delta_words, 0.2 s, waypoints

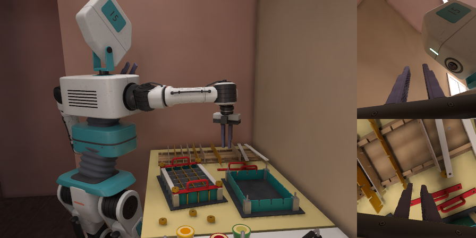R 232 427 1317, 0 100 0, 87 0 -49, 20. L -230 18 1352, 50 -75 -44, -76 -14 -63, 30. Base. Camera 1347, -1 21 98, 100 3 0

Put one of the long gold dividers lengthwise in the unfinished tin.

R left 13 down 1 away 34 ccw 9 L right 0 B500500500
